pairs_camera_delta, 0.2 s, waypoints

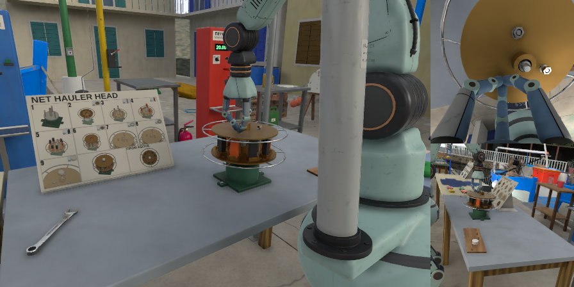R 72 -50 826, 1 93 36, 99 5 -16, 0, tips 0 -6 144, 7 4 145, -7 4 144. Base. Camera 403, 2 -95 -31

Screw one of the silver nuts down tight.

position x=+0 y=+2 z=+1 rotation rx=+0.4 ry=+16.6 rz=+6.6 thumb thumb_x=+0 thumb_y=+5 thumb_z=-3 index index_x=-9 index_y=-6 index_z=-6 middle middle_x=+9 middle_y=-5 middle_z=-5
